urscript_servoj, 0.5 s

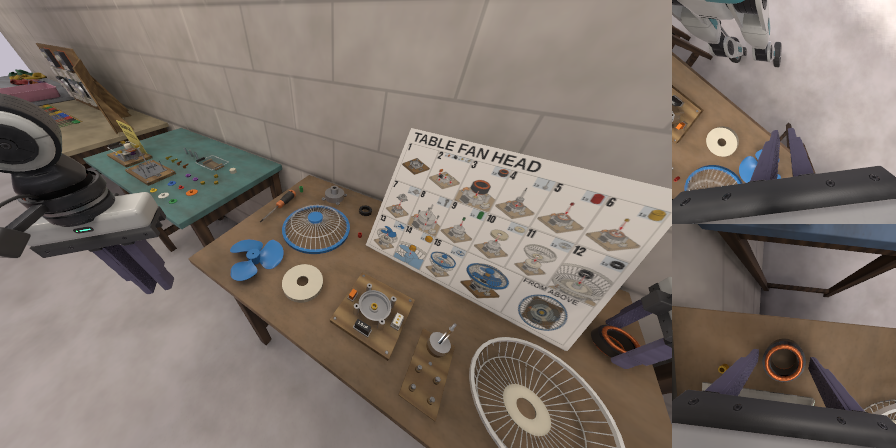R joints 90 91 -116 75 97 -65 -69, 318 -652 29, 0 0 -100, -78 62 0, 92. L joints 121 67 -113 119 103 -89 65, 381 300 228, 0 0 -100, -25 97 0, 17. Torso joints 396. Base. Camera 153 -3 570, 73 -3 -68, -4 -100 0
servoj([1.5749, 1.5852, -2.0252, 1.3106, 1.6918, -1.1360, -1.1985]) # right
rq_move(72) # right
servoj([2.1110, 1.1639, -1.9670, 2.0835, 1.8015, -1.5605, 1.1272]) # left
rq_move(222) # left
set_torso([0.396])
set_base([0.000, 0.000, 0.0000])

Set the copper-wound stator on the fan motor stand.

servoj([1.5734, 1.5846, -2.0244, 1.3085, 1.6933, -1.1359, -1.2011]) # right
rq_move(130) # right
set_base([0.000, 0.000, -0.0003])
